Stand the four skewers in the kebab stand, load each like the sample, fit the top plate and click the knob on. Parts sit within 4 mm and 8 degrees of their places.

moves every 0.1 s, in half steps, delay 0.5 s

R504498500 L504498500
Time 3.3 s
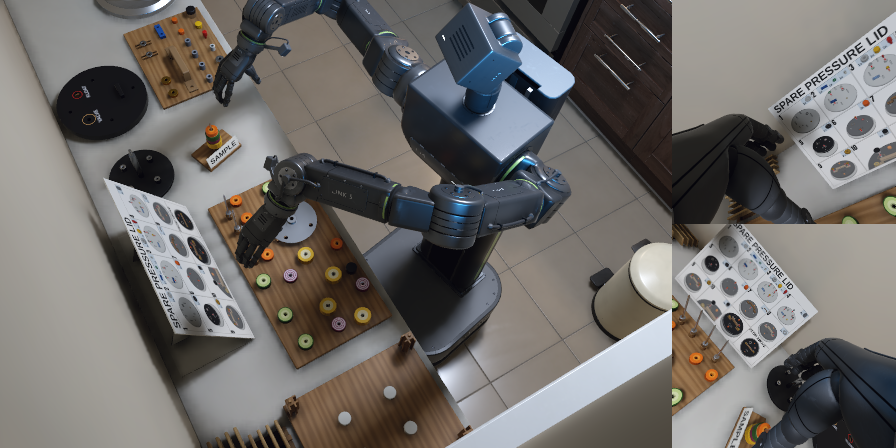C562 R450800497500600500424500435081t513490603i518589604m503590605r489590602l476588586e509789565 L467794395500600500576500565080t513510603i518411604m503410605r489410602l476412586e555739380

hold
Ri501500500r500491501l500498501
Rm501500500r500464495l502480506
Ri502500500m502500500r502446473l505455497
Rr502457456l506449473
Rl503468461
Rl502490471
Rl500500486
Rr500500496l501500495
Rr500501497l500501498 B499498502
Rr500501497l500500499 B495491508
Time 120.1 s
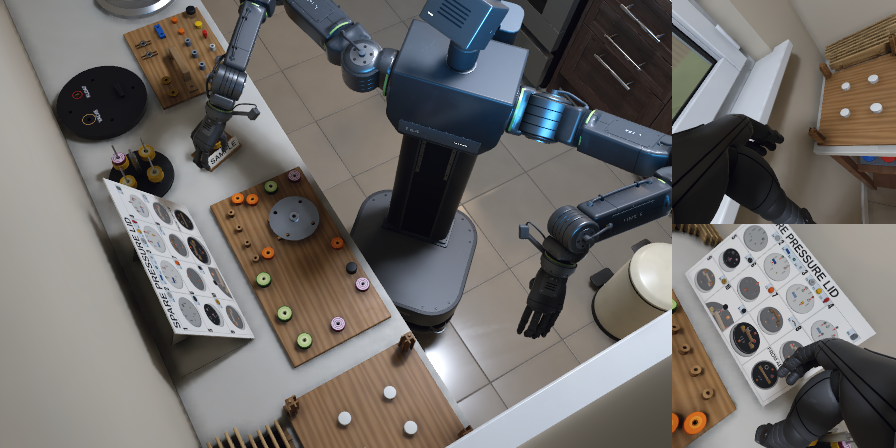C562 R434828467500600500439500421051t512507604i520571605m505571606r492534555l482533550e470770556 L600800362500600500534500594080t513510603i518411604m503410605r489410602l476412586e677758417

R600542385498468500500
R600544385498468500500
R600544385500468500500
R600544385500468500500
R600542385500468500500
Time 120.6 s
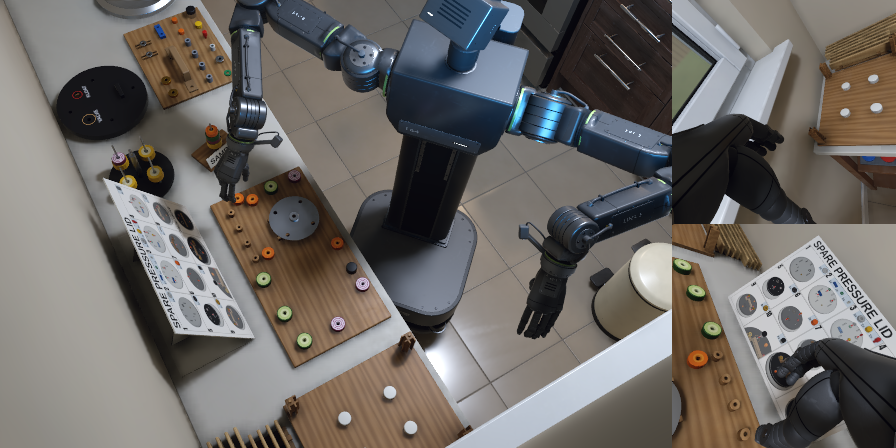C562 R451836447500600501455501411051t512507604i520571605m505571606r492534555l482533550e456774541 L600800361500600500534500594080t513510603i518411604m503410605r489410602l476412586e677758417

R600542385498470500500e479546349
R600542385498468498500e493544348
R600542385498468498500e507540345
R600542385498468500500
R600542385498468500500
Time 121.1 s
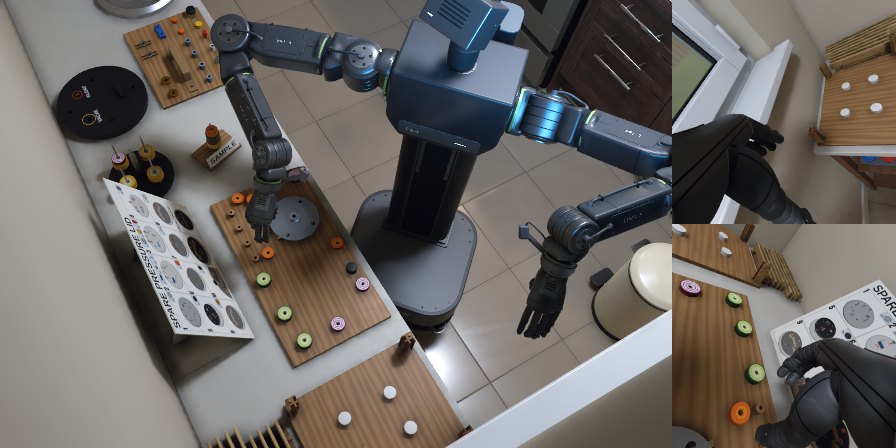C562 R469845424500600501474501403051t512507604i520571605m505571606r492534555l482533550e445784514 L600800361500600500534500594080t513510603i518411604m503410605r489410602l476412586e677758417

R598542385498470500500
R598544387498470500500
R593550391498470500500
R585556402498472500500e564534385
R563560427498480500500
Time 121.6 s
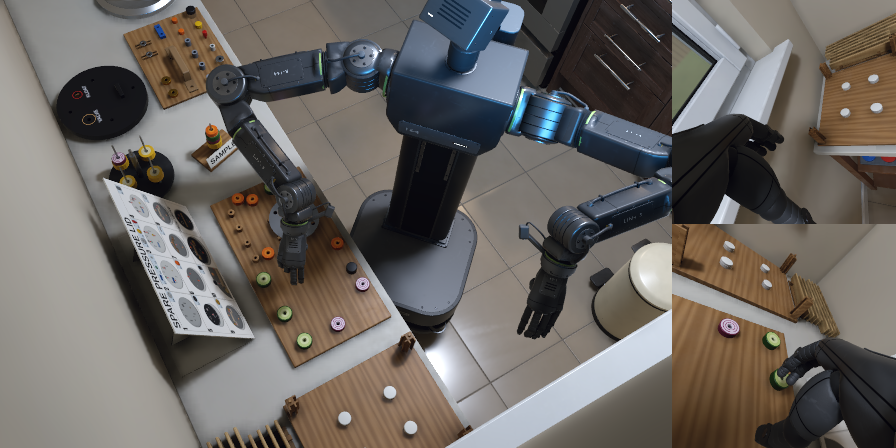C562 R488853402500600501495501400051t512507604i520571605m505571606r492534555l482533550e446792485 L601800361500600500534500594080t513510603i518411604m503410605r489410602l476412586e677758417

R539554455498488500500
R517540479
hold
hold
hold
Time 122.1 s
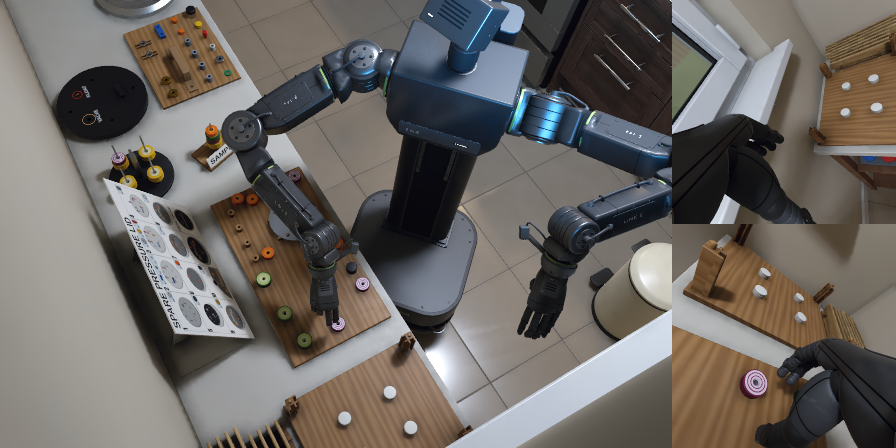C562 R506863382500600501514501401051t512507604i520571605m505571606r492534555l482533550e457799462 L601800361500600500534500594080t513510603i518411604m503410605r489410602l476412586e677758417

hold
hold
hold
hold
R498498504
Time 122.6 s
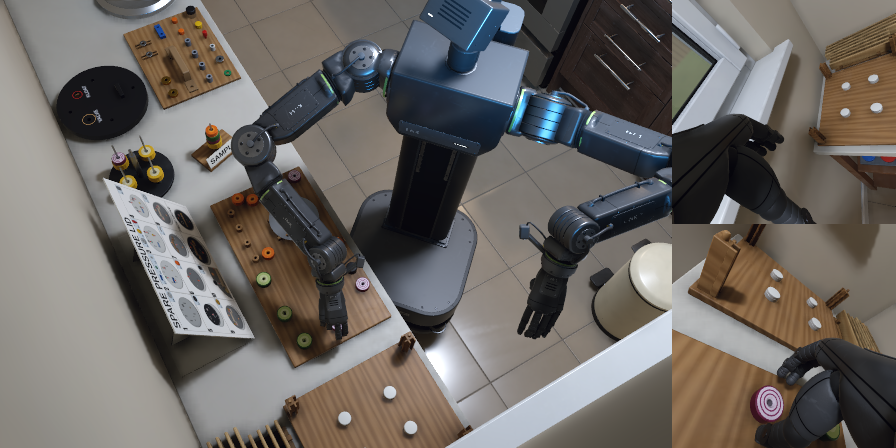C562 R508869379500600500516500401051t512507604i520571605m505571606r492534555l482533550e460802458 L601800361500600500534500594080t513510603i518411604m503410605r489410602l476412586e677758417

hold
hold
R498500502
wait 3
R502512502t500503500i500497500m500497500
R502522502t500508500i500492500m500491500
R502524502t500512500i500488500m500488500
R502518502t500503500i500499500m500498500
Rt501507499i499497499m500497499r500500499l500500499
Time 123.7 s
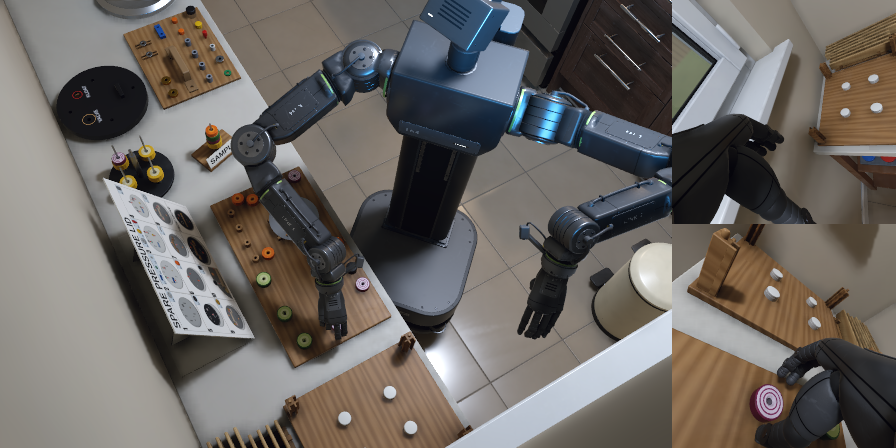C562 R508869379500600500516500401051t512507604i520571605m505571606r492534555l482533550e459802459 L601800361500600500534500594080t513510603i518411604m503410605r489410602l476412586e677758417

Rt500502500i500496500m500497500r500499500l500499500
Rt500504500i500495500
R500496502t500502500i500501500m500499500
R498484504t501508499i500500499m500499499r500500499l500501499
R490470507500502500500t501512497i499497499m500497498r500500497l501500498
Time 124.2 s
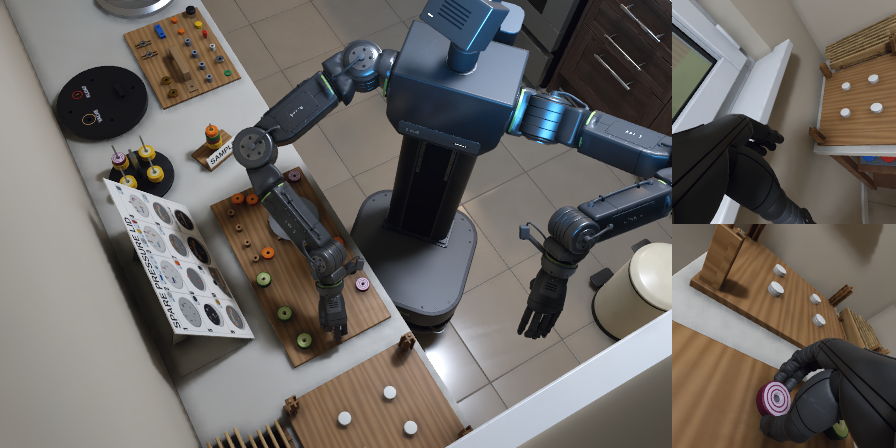C562 R508872379500600500516500401035t512516604i520563605m505563605r492534555l482533550e460804458 L601800361500600500534500594080t513510603i518411604m503410605r489410602l476412586e677758417

R470454524500508500500i499495499m500495498l501500498
R443446544500516500500t500507499l501500498
R416448566500522500500t500506499i500494499r500500498l500500498
R399454579500528500500t500507499m500494499r500500498l500500498e445462594
R390458586500530498500t501510498r500500498l500500498
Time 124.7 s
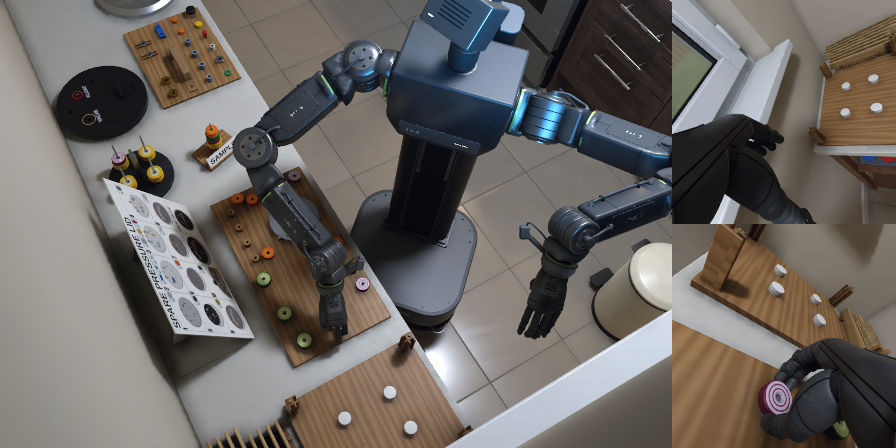C562 R508871379500600500516500401030t513519604i520562605m505562605r492534554l482533549e460803459 L601800361500600500534500594080t513510603i518411604m503410605r489410602l476412586e677758417

R386462588500532500500t501511498r500500498l500500498
R386462588500532500500i499495499r500500498
R386464588500532500500t501512497i499494499m500494498r500501498l500501498
R386464590502532500500
R386464590502534500500
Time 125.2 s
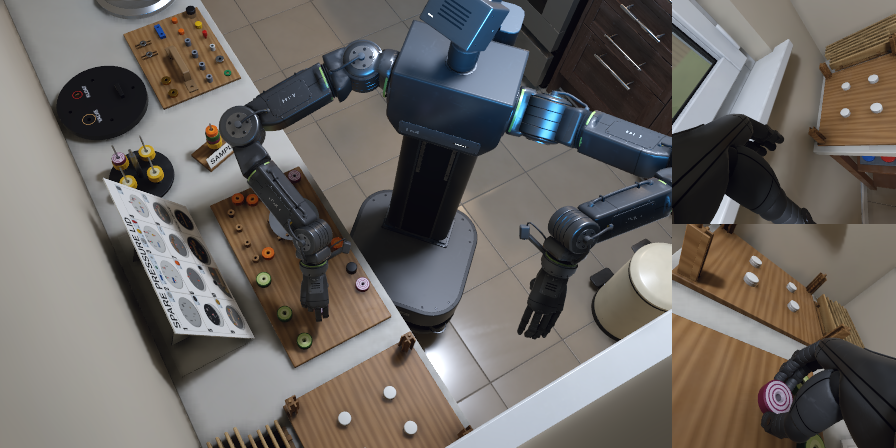C562 R493862390500600500502500400029t513519604i520561605m505560605r492533551l483533546e451797473 L601800361500600500534500594080t513510603i518411604m503410605r489410602l476412586e677759417

R386462588502534500500
R386464588500534500500r499501499l500501499
R386464588500532500500
R386464588500532500500t500509498i499495499
R386464590502532500500t500507499m500496499r500501499
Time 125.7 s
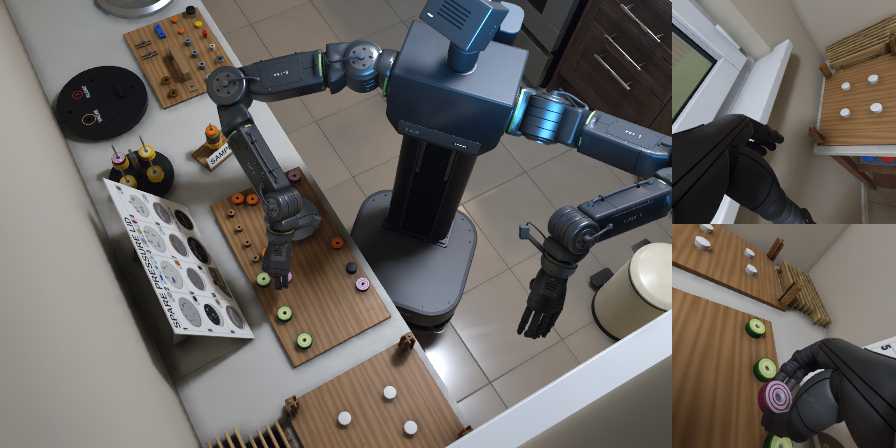C562 R471855406500600500481500402028t513520604i520561605m505560605r492534548l482534544e445790496 L601800361500600500534500594080t513510603i518411604m503410605r489410602l476412586e677759417

R386462590502532502500t500508499
R386462588500534502500i500496500
R386462588500534502500
R390464586500532500500e525480568
R396466584500530500500e524484556
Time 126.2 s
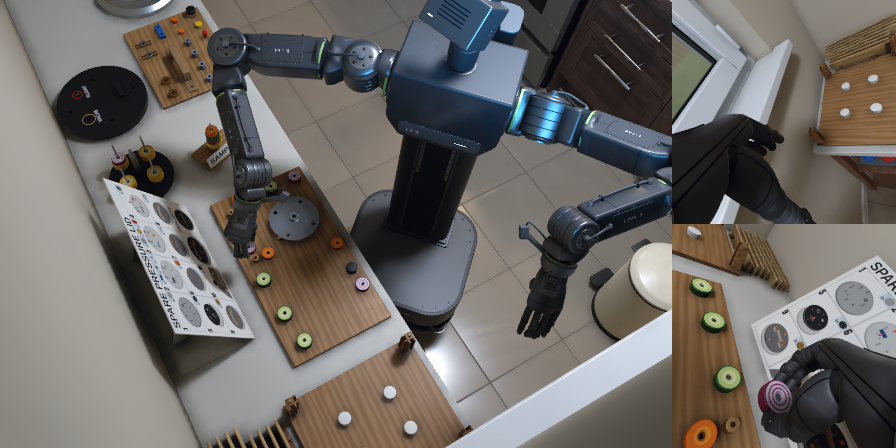C562 R449848423501600500460500408029t513519604i520561605m505560605r491535547l482535543e446783516 L600800362500600500534500594080t513510603i518411604m503410605r489410602l476412586e677759417

R415472568500524500500e519492543
R437478551500518500500
R462486531t500510498i499495499m500495499
R481492515500506502500t500508498i499496499m500496499
hold
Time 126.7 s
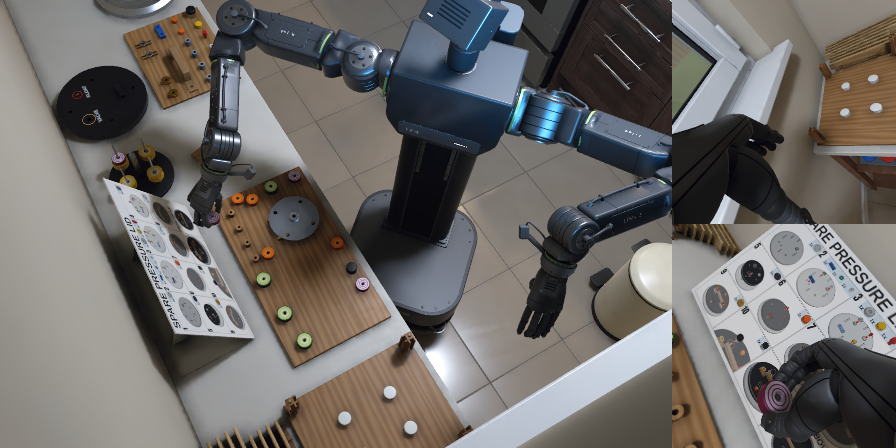C562 R427841439500600500442500419029t513519605i520561606m505560605r492536547l482535543e450778531 L600800362500600500534500594080t513510603i518411604m503410605r489410602l476412586e677759417

hold
hold
hold
R502498502
hold
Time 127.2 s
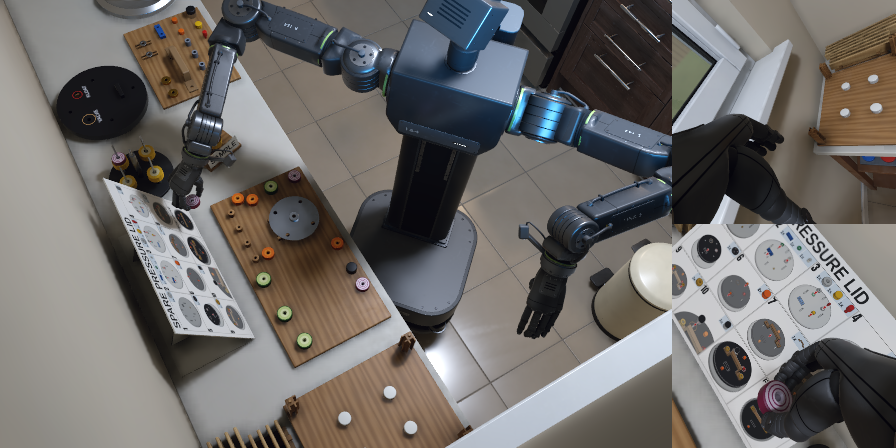C562 R419839446500600500435500424029t513519604i520561605m506560605r492536547l482535543e452777535 L600800361500600500534500594080t513510603i518411604m503410605r489410602l476412586e677758417

R504498502
hold
R504498502
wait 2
B500499496
B499496484
B497492466
B496489449
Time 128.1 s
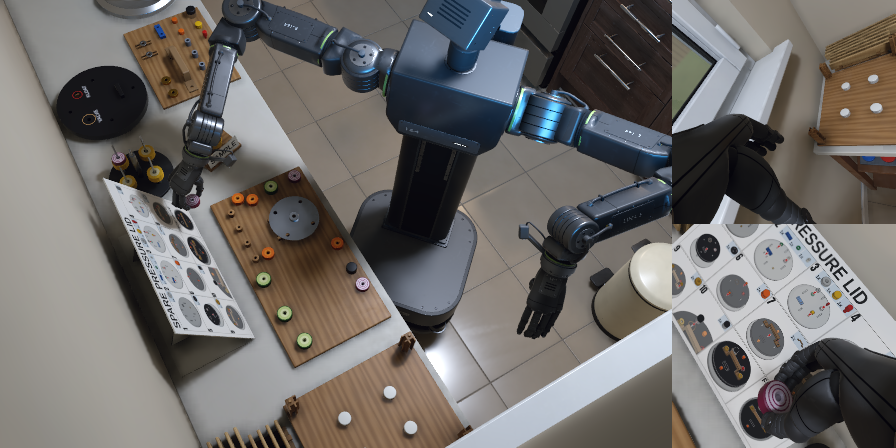C562 R419839446500600500435500424029t513519604i520561605m506560605r492536547l482535543e452777535 L600800361500600500534500594080t513510603i518411604m503410605r489410602l476412586e677758417

B495486438
B495484433
B494484433
B495486438
B496489449
B497492464
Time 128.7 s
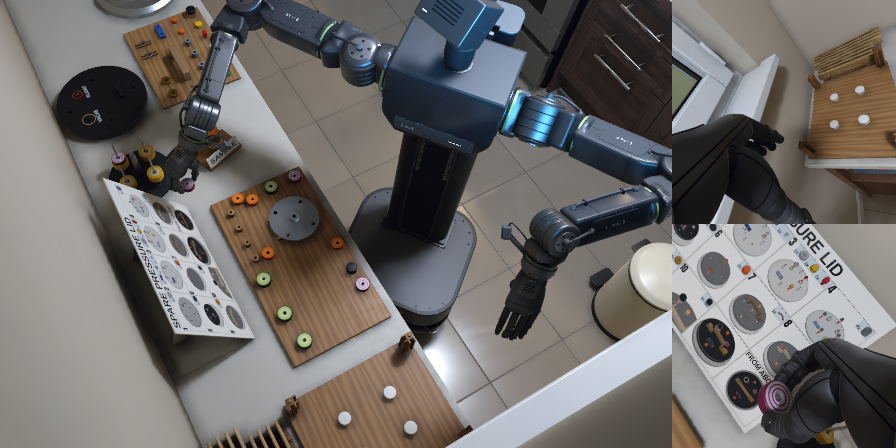C562 R412838465500600500427500432029t513519604i520561605m506560605r492536547l482535543e455777554 L583800362500600500544500590080t513510603i518411604m503410605r489410602l476412586e662758407

B499496482
hold
hold
hold
hold
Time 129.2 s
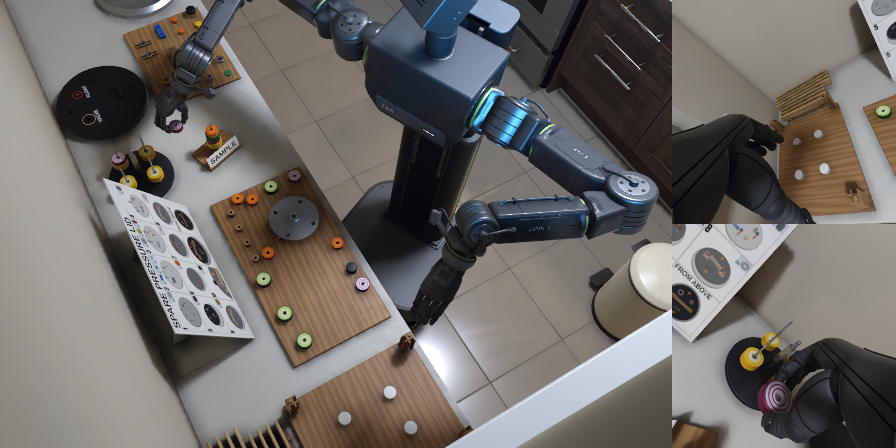C562 R402839507500600500414500449029t513519604i520561605m506560605r492536547l482535543e463777582 L547799369500600500563500578080t513510603i518411604m503410605r489410602l476412586e636758396

hold
R490498497
R473498486
R446498470
R419498456
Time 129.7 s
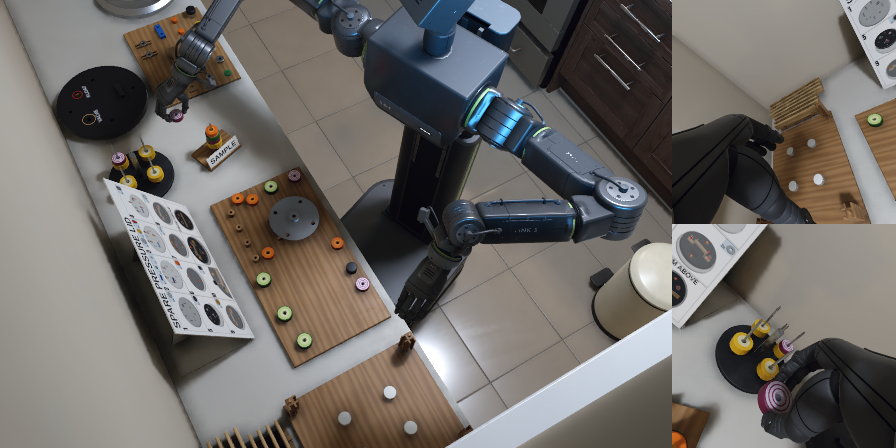C562 R402839510500600500413500450029t513519604i520561605m506560605r492536547l482535543e464777583 L545800369500600500564500577080t513510603i518411604m503410605r489410602l476412586e635758396

R400498447
R396498445t501510498i500495499
R411496454t501511498m499495498
R433496465t501512498i500494499m499494498
R460496479
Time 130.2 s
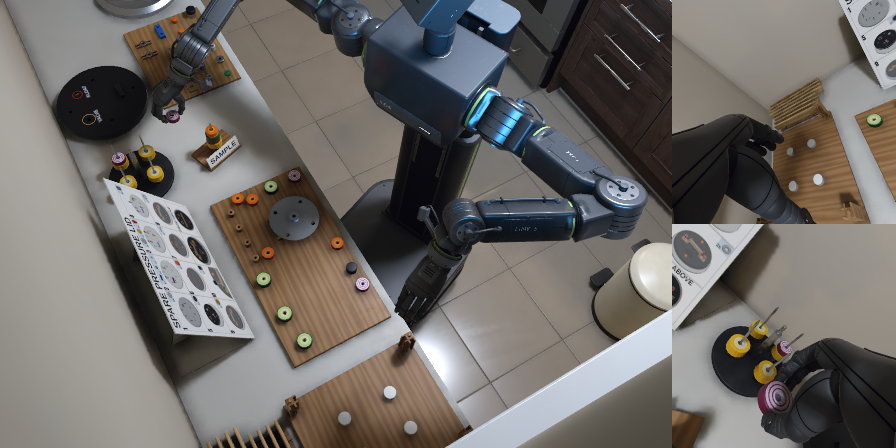C562 R397838508500600500413500450029t513519604i520561605m506560605r492536547l482535543e459778578 L545800370500600500564500577080t513510603i518411604m503410605r489410602l476412586e635758396

R481496489500502502500i499494499
Rt501510498i499495499m500495499r500501500
Rt501508498i499496499m500496499
hold
hold
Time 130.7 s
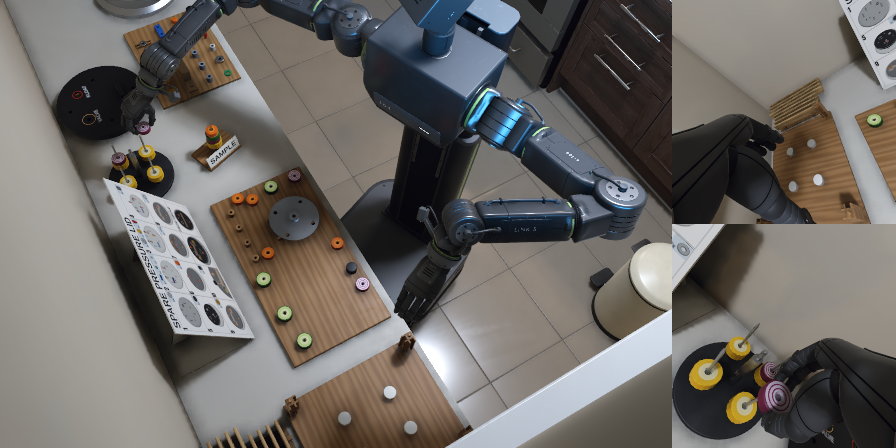C562 R380839499501600500413501450028t513519604i520560605m505560605r492536547l482535543e450782565 L544800370500600500564500577080t513510603i518411604m503410605r489410602l476412586e635758396

R502512502
R504528502
R504544502
R504556502
R504574502
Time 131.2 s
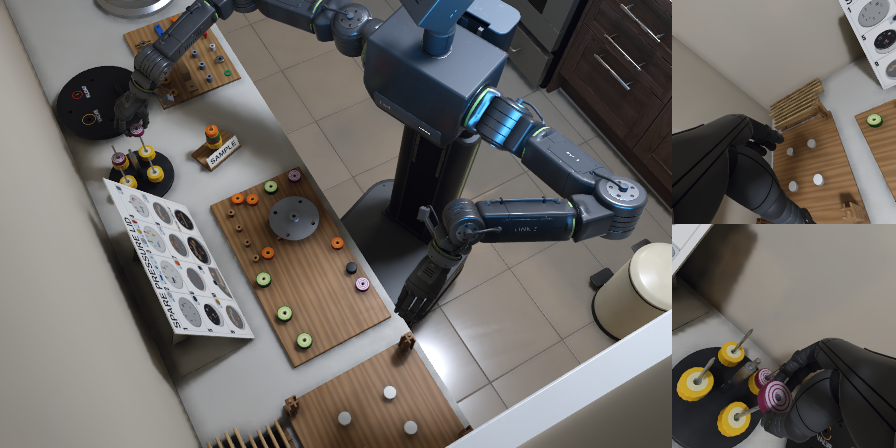C562 R378838498500600500413500451029t513519604i520561605m505560605r492536547l482535543e449782564 L544800370500600500564500577080t513510603i518411604m503410605r489410602l476412586e635758396

R504590502
R502588502
R502574500t499508498m501496499
R502546500
hold
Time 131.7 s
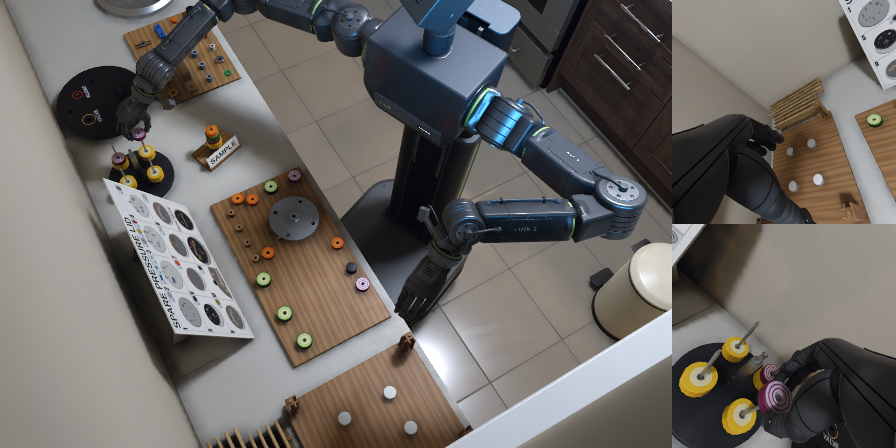C562 R379845498500600500413500451029t513519604i520561605m505560605r492536547l482535543e448784563 L544800370500600500564500577080t513510603i518411604m503410605r489410602l476412586e635758396

hold
hold
hold
Rt501506499i500497499m500497499
R502494502t500502500i500499500m500499500
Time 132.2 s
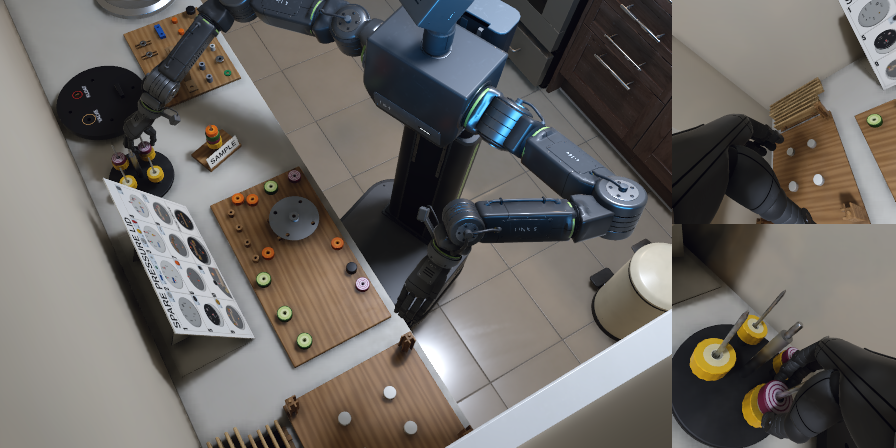C562 R379860498500600500413500451029t512519604i520560605m506560605r492536547l482535543e447787560 L544800370500600500564500577080t513510603i518411604m503410605r489410602l476412586e635758396

R502478502t500499500i500501500m500501500
R504458502t500499500i500501500m500501500
R508428497500498500500t500498500i500502500m500502500
R516406493500496500500t500498500i500503500m500503500
R527408484500494500500t500495500i500506500m500506500r500499501l500500501
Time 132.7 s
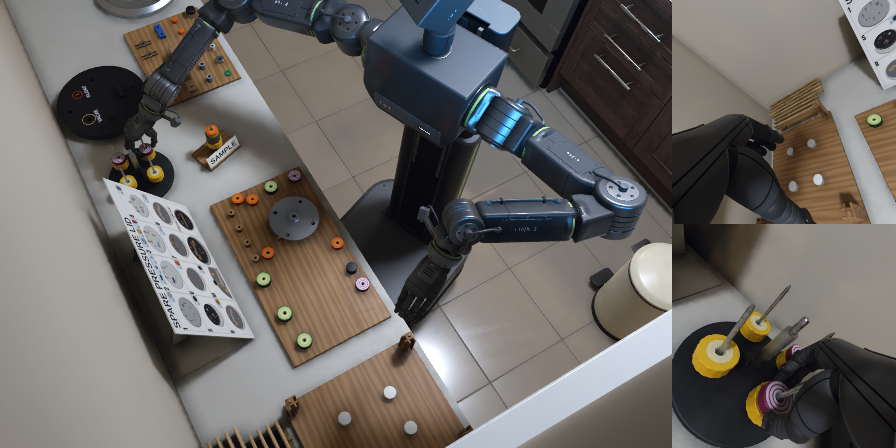C562 R379860498500600500413500451030t512518604i520561605m506560605r492536547l482535543e447788560 L544800370500600500564500577080t513510603i518411604m503410605r489410602l476412586e635758396

R542426475500492500500t500492500i500508500m500508500r500500503l501498502
R567450459500486500500r500499504l500499504
R592470441500480500500r500497504l500499503
R613486428500476500500t501498500r500498504
R627498421500474500500r500499504l500500503
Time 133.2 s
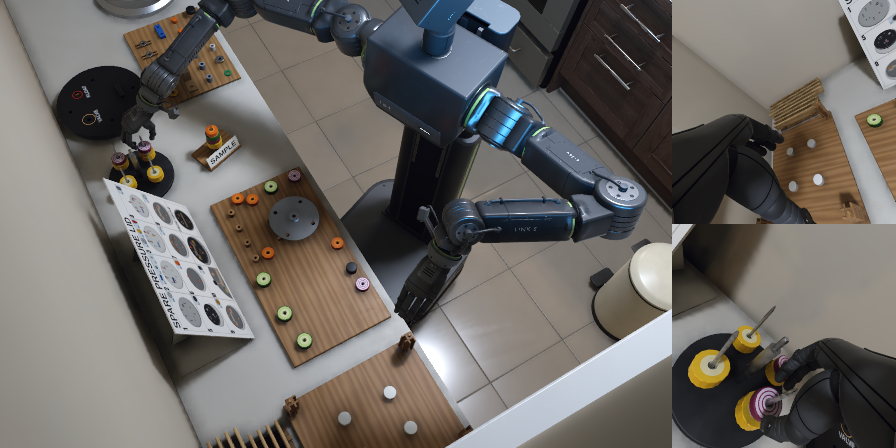C562 R380848497500600500414500450037t512515604i520565605m506565606r492536547l482535543e449784563 L544800370500600500564500577080t513510603i518411604m503410605r489410602l476412586e635758396

R635508418500474500500
R636514416498472498500
R636518416498472498500r500500501l500500501e482508469
R634520416498472498500
R634522416500472498500l501500501
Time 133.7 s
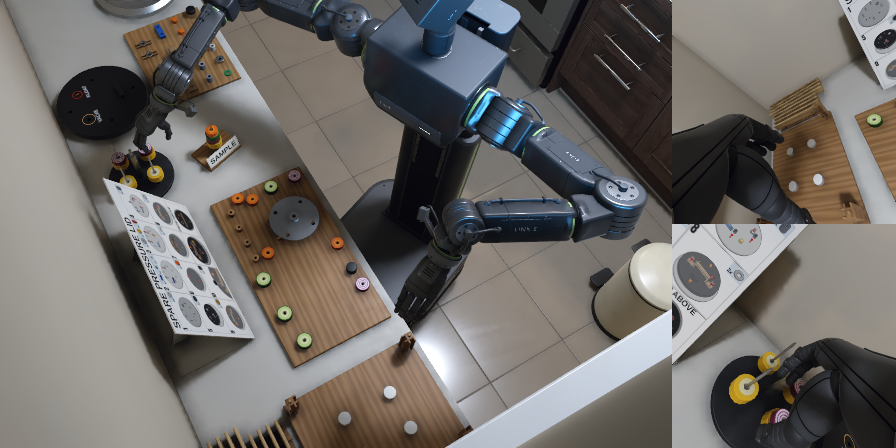C562 R397842486499600500420500440050t513508604i520571605m506571605r492534553l482533547e450783566 L544800370500600500564500577080t513510603i518411604m503410605r489410602l476412586e635758396

R634522416500472500500
R634520416500472500500
R634520416500472498500
R633520418500472498500e474528416
R633520418500472498500
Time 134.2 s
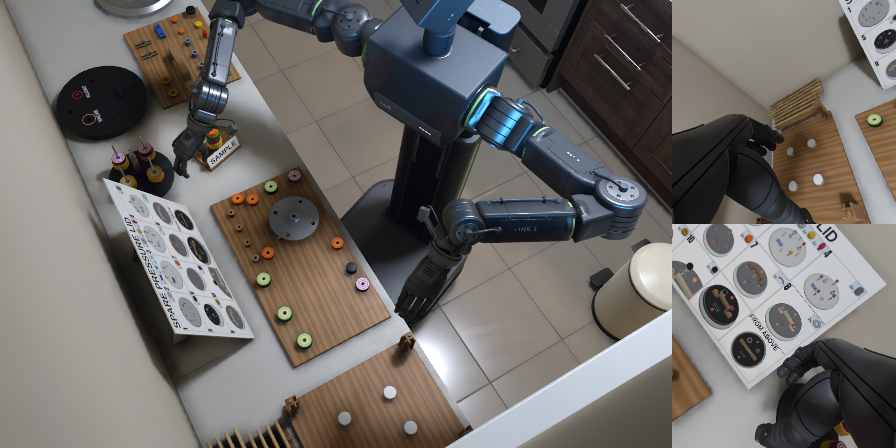C562 R422845470499600500432499427050t513508604i520571605m506571605r492534555l482533549e447785561 L544800370500600500564500577080t513510603i518411604m503410605r489410602l476412586e635758396

R633520418498472500500
R634520416498472500500
R634520416498472500500
R634520416500472500500e503542373
R633520418500474500500e511540371
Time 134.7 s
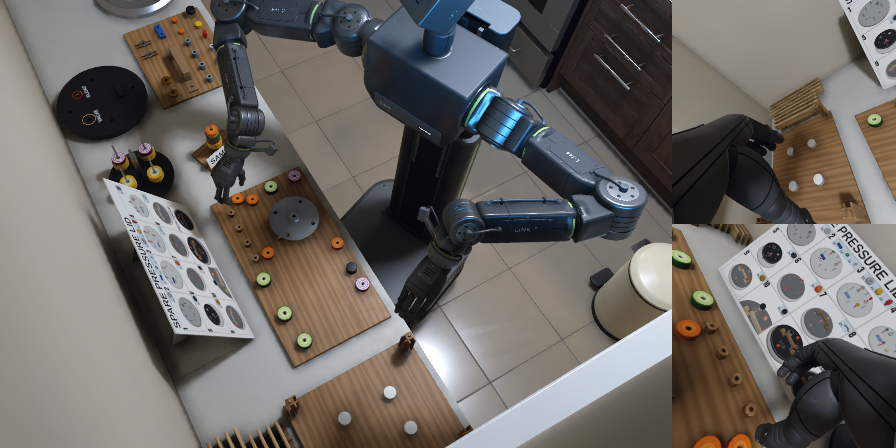C562 R447849454500600500447500415050t513508604i520571605m506571605r492534555l482533550e442790546 L545800370500600500564500577080t513510603i518411604m503410605r489410602l476412586e635758396

R633520418500472500500e521538368
R633520418500472498500e531538369
R633520418498472498500e541536371
R633520418498472498500e551534372
R633520418498472500500e559532375
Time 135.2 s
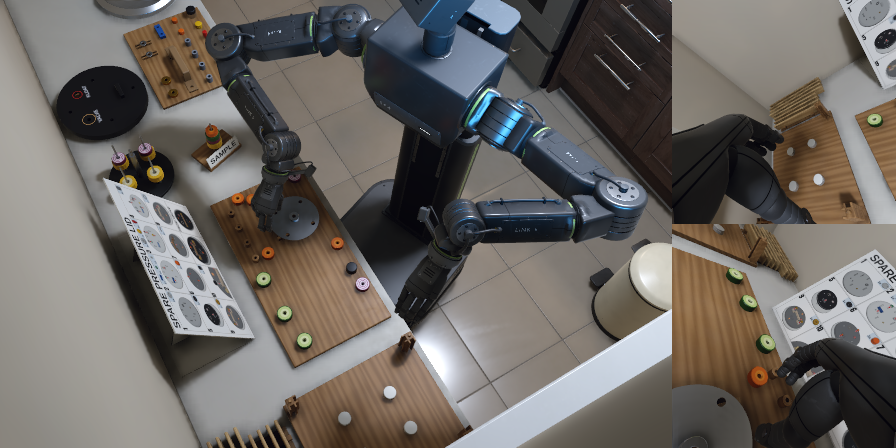C562 R472854438499600500463500407050t513508604i520571605m506571605r492534555l482533550e442798524 L545800370500600500564500577080t513510603i518411604m503410605r489410602l476412586e635758396

R635520418500472500500e570530379
R633522418500474500500e576526384
R627528423498474500500e581526396
R615536430498476500500e580528412
R585544450498482498500e566528439
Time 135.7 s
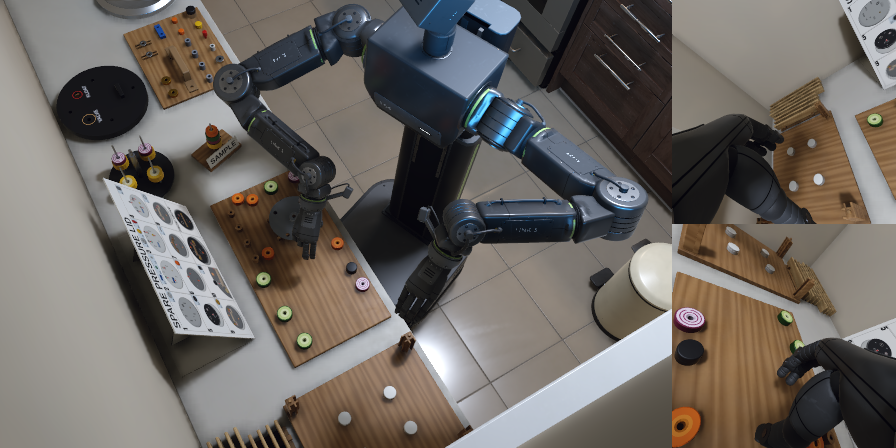C562 R497858421500600500480500402050t513508604i520571605m506571605r492534556l482533550e449805499 L545800370500600500564500577080t513510603i518411604m503410605r489410602l476412586e635758396

R554546468
R525534486498494498500
R510520495
hold
hold
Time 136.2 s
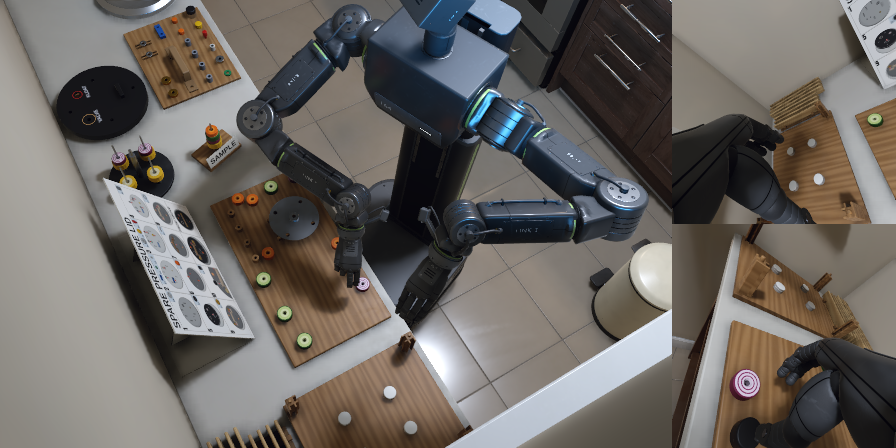C562 R521864407499600500497500400050t513508604i520571605m506571605r492534556l482533550e464810479 L545800369500600500564500577080t513510603i518411604m503410605r489410602l476412586e635758396

hold
hold
hold
hold
R498498504
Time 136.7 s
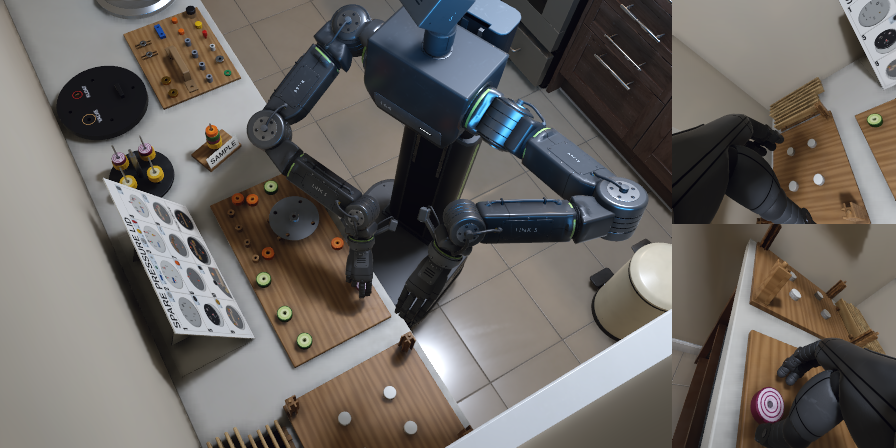C562 R524868405500600500500500400050t513508604i520571605m506571605r492534556l482533550e467812477 L545800370500600500564500577080t513510603i518411604m503410605r489410602l476412586e635758396

R496500504
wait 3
R500512502t500504500i500497500m500497500
R500522502t500509500i500491500m500491500
R500526502t500502500i500496500m500496500
Rt500506500i500497500m500497499r500500499l500500499
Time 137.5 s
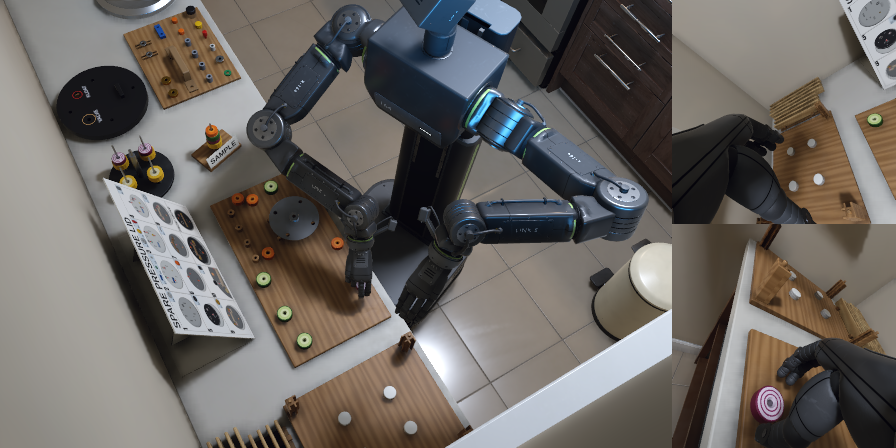C562 R524869405500600500499500400050t513508604i520571605m506571605r492534556l482533550e467813478 L545800370500600500564500577080t513510603i518411604m503410605r489410602l476412586e635758396

Rt500501500i500498500m500497500r499500500l500499500
Rt500504500i500495500m500495500r499500500
Rt500504500m500495500r500500501l500500501
R498496504500502500500t500504500i500496500m500496500
R496482504t499500500i499500500m500499500
R489466509t500504499i499498500m500497499r500500499l500500499
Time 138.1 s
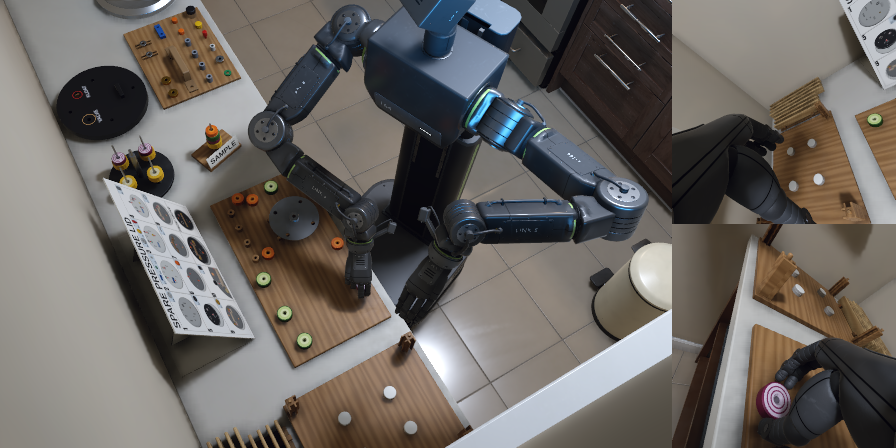C562 R524872405500600500499500400038t513514604i520565605m506565605r492534555l482533549e468814478 L545800369500600500564500577080t513510603i518411604m503410605r489410602l476412586e635758396

R459446521500506500500t501509498i499496499m499495498r500500497l500500498
R426436535500512500500t501512498i500495499l501500498e441458540
R397432549500518500500m500495498r500500497l501500498
R378436557500520500500t500512498i500495499m500494498l501500498
R370440561500522500500i499494499m500493498r500500498
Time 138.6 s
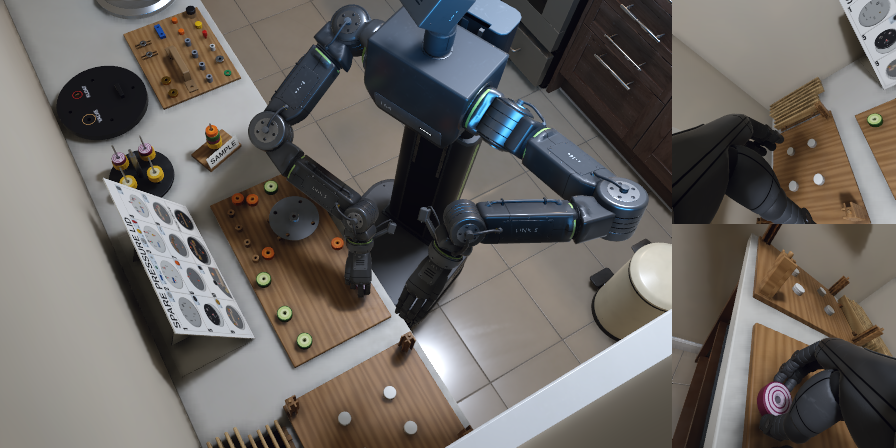C562 R523871405500600500499500400032t513516605i520561605m506560606r492534556l482533550e467814478 L545800369500600500564500577080t513510603i518411604m503410605r489410602l476412586e635758396

R364442564502522500500r500500498l500500498e429450597
R364442564502522500500r500500498e433444603
R362442564500522500500
R364442564500522500500r500500498l500501498
R362442566500522502500
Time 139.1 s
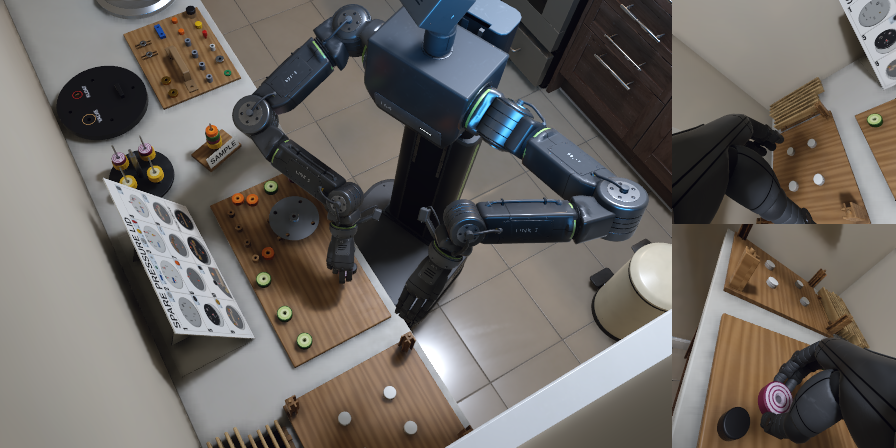C562 R508860412500600499490499401028t513519604i520559605m505560605r492533552l483533547e454806490 L545800370500600500564500577080t513510603i518411604m503410605r489410602l476412586e635758396

R364442564500522502500
R364442564500522500500i500495499m500494499r500501499l500501499
R364442564502522500500e485454601
R364442564502522500500e491452597
R364442564500522500500
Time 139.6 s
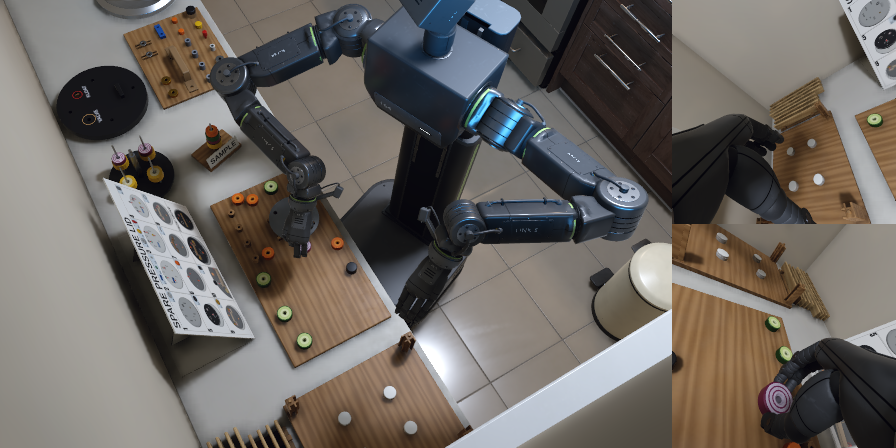C562 R482849423500600500476500403028t513518604i519559605m505559605r492533549l482534545e443797511 L545800370500600500564500577080t513510603i518411604m503410605r489410602l476412586e635758396

R364442564500524500500r500501499
R364442564500524500500
R364442564500524502500
R366442564500522502500
R366442564500522502500
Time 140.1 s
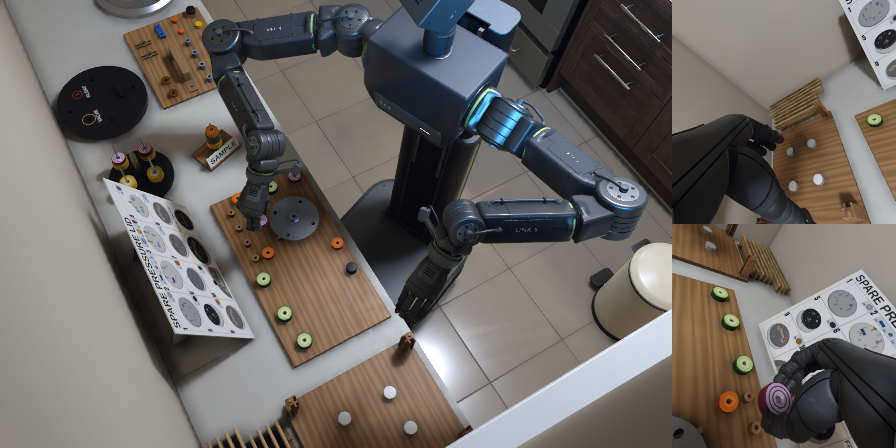C562 R456838435500600500462500407028t513518604i520559605m505559605r492534548l482535543e440788530 L545800370500600500564500577080t513510603i518411604m503410605r489410602l476412586e635759396

R366442562500522502500t501511498m500494498r499501499l500500499
R366442562500522500500
R366444564500522500500e503480518
R370446561500522500500e501482508
R384454556500520502500e498484502
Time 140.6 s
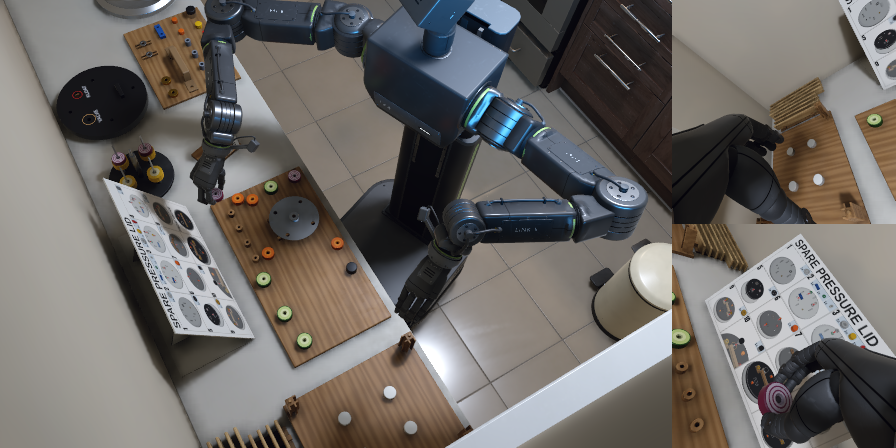C562 R429828447500600500449500414028t513518604i520559605m505559605r492535547l482535543e441783544 L545800370500600500564500577080t513510603i518411604m503410605r489410602l476412586e635758396

R403468547500516502500e500492496
R419498540500514502500e498500494
R424528535500514502500e497506492
R418562538500514502500
R409584543500516502500
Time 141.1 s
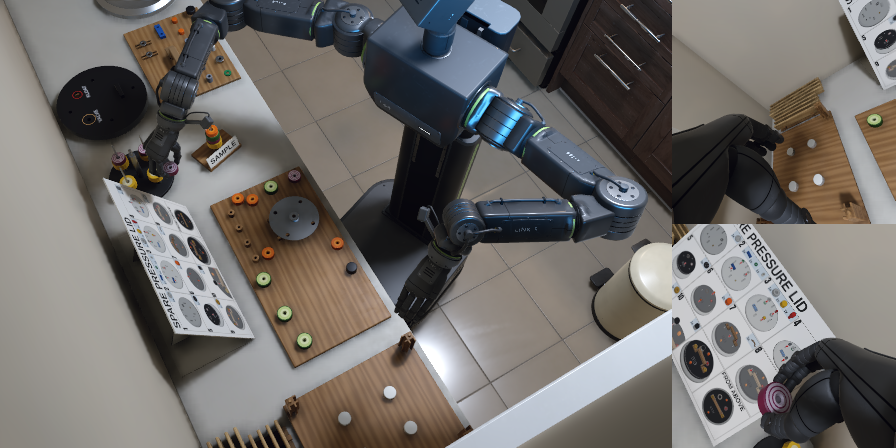C562 R404817458501600500437500423028t513518604i520559605m506559605r491536547l481535542e442780548 L544800370500600500564500577080t513510603i518411604m503410605r489410602l476412586e635758396

R403598545500516502500
R405600545500516502500
R420586538500514502500
R442566530500512502500
R465540519
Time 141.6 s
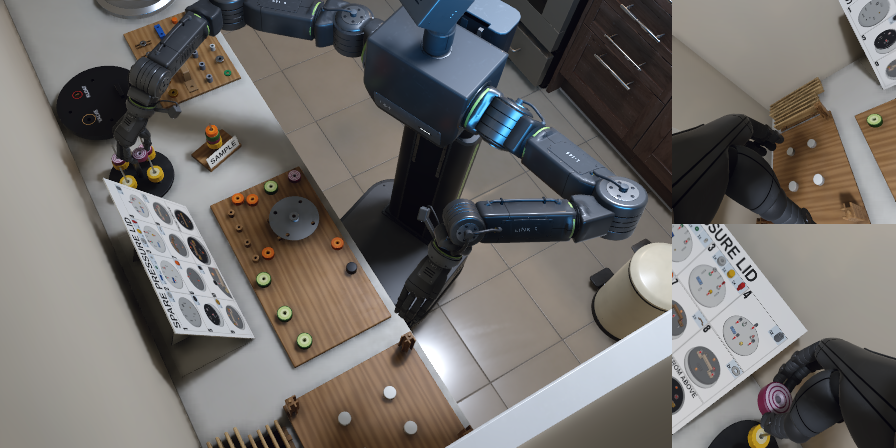C562 R387820466500600500430500429028t513518604i520559605m506559605r491536547l481535542e442781546 L545800370500600500564500577080t513510603i518411604m503410605r489410602l476412586e635758396

hold
hold
hold
hold
hold
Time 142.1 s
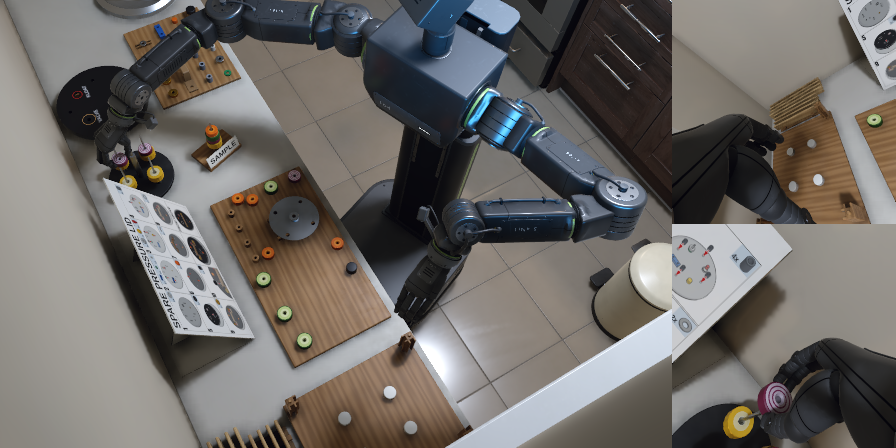C562 R371837473501600500423500436028t513518604i520559605m506559605r491536547l481535542e441786541 L544800370500600500564500577080t513510603i518411604m503410605r489410602l476412586e635758396

hold
hold
R506496500
hold
hold
R504498500
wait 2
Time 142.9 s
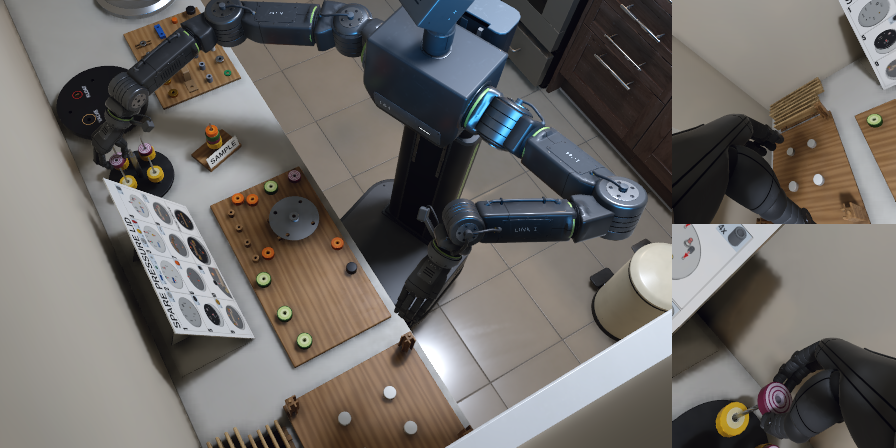C562 R369838473500600500423500437028t513518604i520559605m506559605r491536547l481535542e441787540 L544800370500600500564500577080t513510603i518411604m503410605r489410602l476412586e635758396

R502512500
R502528500
R502544500
R502556500
R502574500
R504590500
